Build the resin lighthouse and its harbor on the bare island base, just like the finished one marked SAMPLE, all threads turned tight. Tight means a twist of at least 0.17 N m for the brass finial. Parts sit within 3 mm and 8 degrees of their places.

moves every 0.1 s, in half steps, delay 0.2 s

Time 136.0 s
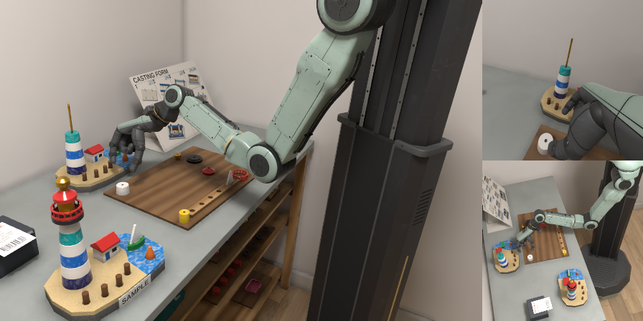C526 R423639521477591466416499554041t520514649i520597650m508552590r486548579e528608475

R502514499
hold
hold
hold
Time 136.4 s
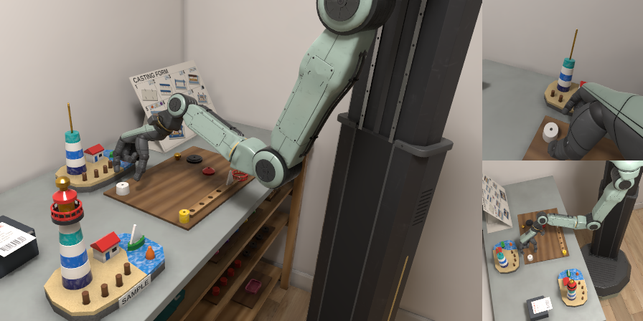C526 R425644519478591466415500553041t520514649i520597650m508552590r486548579e531610472

R493512490t500502500i500498500
R487524482t500505500i500495500
R489532481
R491536486t500504500i500495500
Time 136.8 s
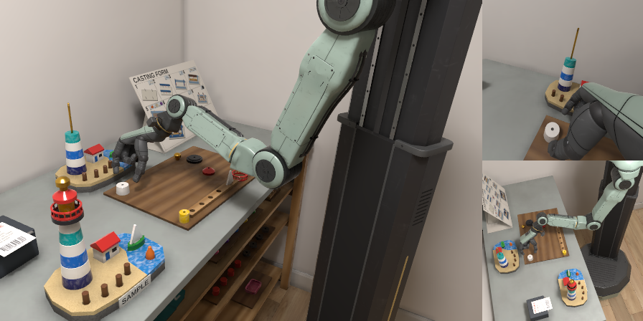C526 R424647517478591466415500553039t520516649i520595650m508552590r486548579e531610472

R497532493t500504500i500495500
R499522498t500504500i500495500
R500512500t500504500i500495500
Rt500504500i500495500
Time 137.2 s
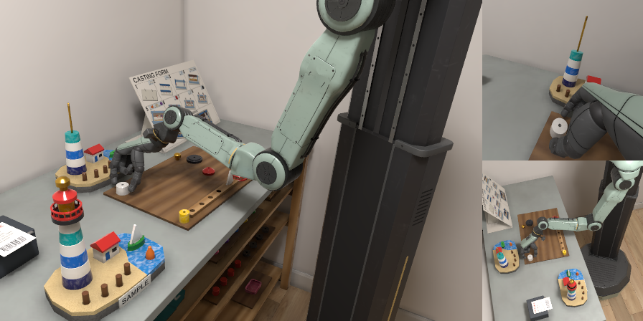C526 R423653515479591466415500553030t519521649i520589650m508552590r486548579e531610471

Rt500504500i500495500
Rt500505500i500494500
Rt500505500i500494500
Rt500505500i501494500
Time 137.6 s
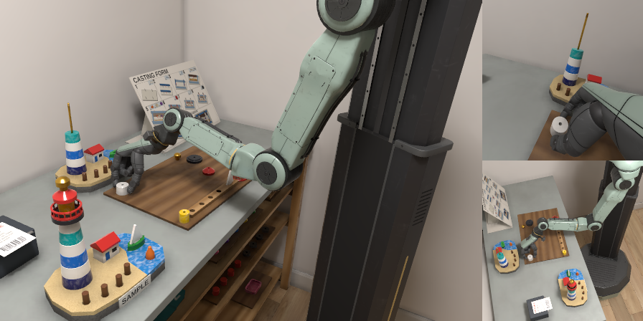C526 R423654515478591466415500553022t520526649i520583650m508552590r486548579e531610471

Rt500501499i500498499
Rt500508498i501492498m500500498r500500499
Rt501516496i502485495m500499496r500500496
Rt502520495i503481494
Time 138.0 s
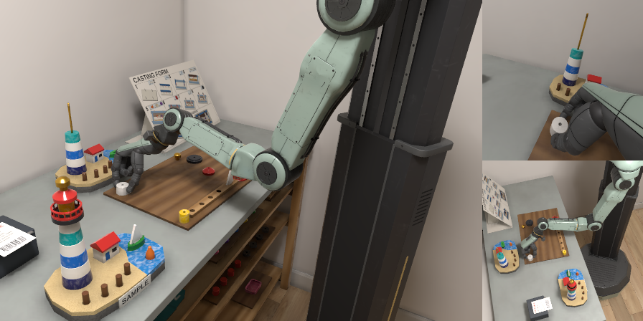C526 R423654515478591466415500553020t519528649i520580650m508552590r486548579e531610471

R500498500i503482495m500500496r500500496
R500492500m500500496r500500497
R500476500m500500496r500501497
R500456500m500500496r500501497
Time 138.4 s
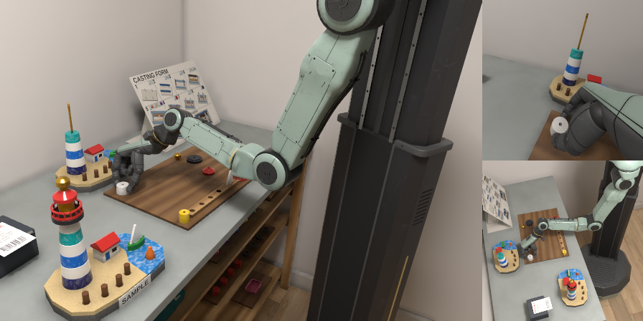C526 R423653515478591466415500553017t519530648i521579650m508552584r486548574e531610471

R496436502
R488420503i502481495m500500496r500501497
R476412509
R463412515497496499500m500501497r500501497
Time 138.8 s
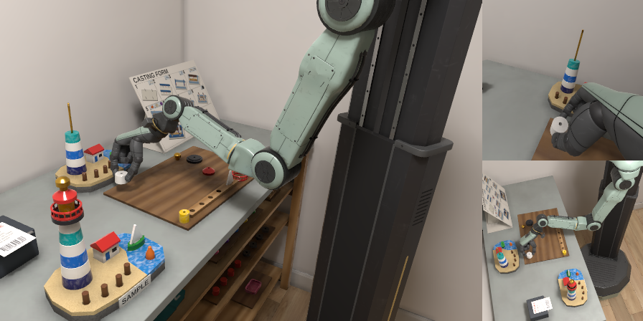C526 R422642515478591466415499553017t519530648i521579650m508552580r486549571e530610471

R457410521
R455410521500496500500
R452410521m500501499r500501499
R452412521500496500500
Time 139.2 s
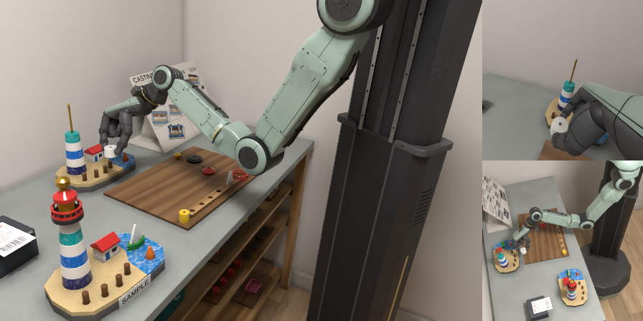C526 R414622519479591465414500551018t519530648i520579650m508553577r486550568e520604479

R452412521500496500500
R450412521501496502500
R448416525
R442424527500498500500
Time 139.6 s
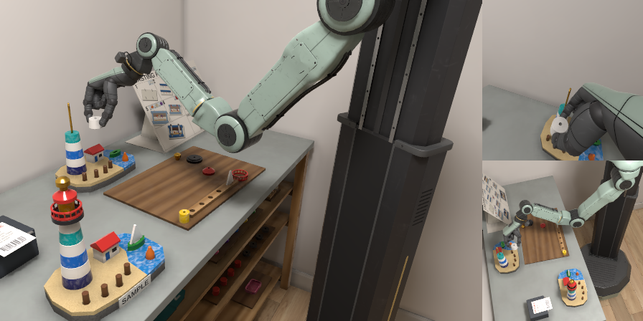C526 R403603524480591464413500549018t519530648i520579650m508554576r486551567e506594488

R437440530500496500500
R436460533
R443486529501498502500
R458506522
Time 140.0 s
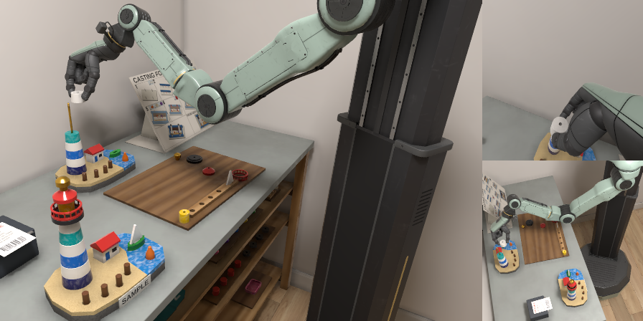C526 R390588530481591464411500546018t519530648i520579650m508554576r486551567e493579496

R477518513
R492520506
R501516502
hold
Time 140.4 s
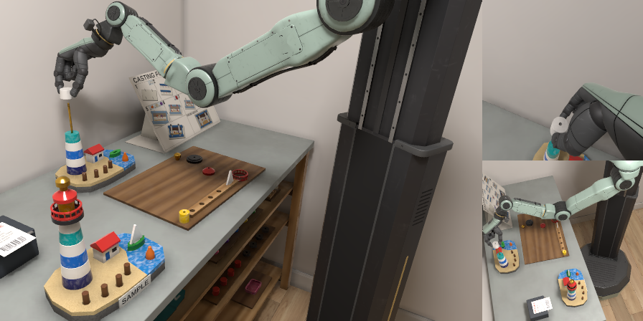C526 R381589534482591463411500545018t519530648i520579650m508554576r486551567e487570500

hold
R500500500
hold
R498506501
R498512501501500502500
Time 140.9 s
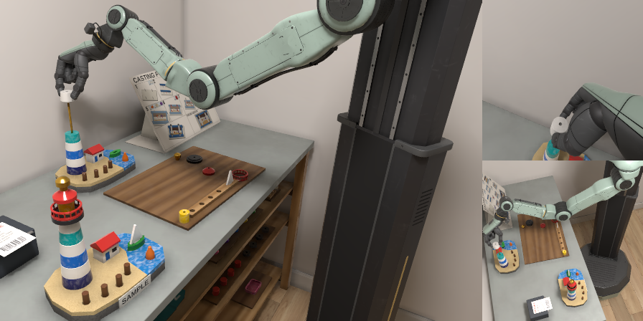C526 R382590534481591464411500546018t519530648i520579650m508554576r486551567e487571499

R500514500
R500516500501500502500
R500518500t503518496
R500524500
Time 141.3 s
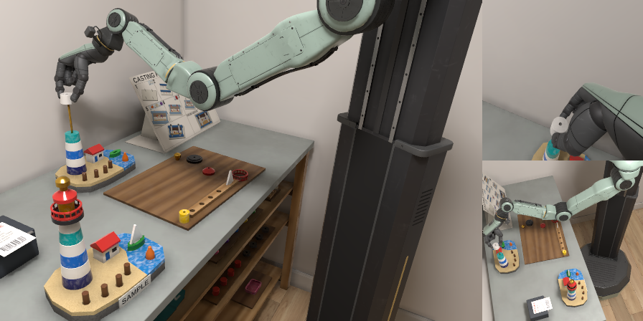C526 R381592535480591464411499546018t519530648i520579650m508554576r486551567e488572499

R500540500
R500556500
R502562499
R500560500
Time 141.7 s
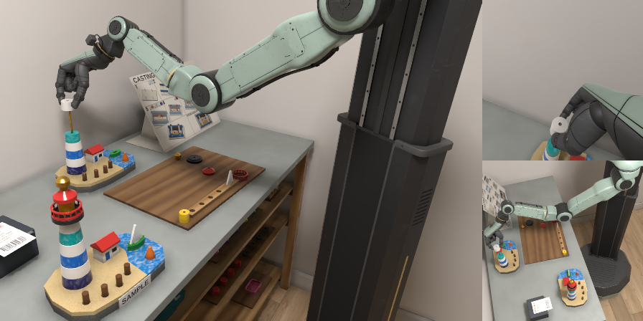C526 R381598535480591464411498546018t520529648i520579650m508554576r486551567e489574498

R500552500
R502538499
R502524499
R500514500
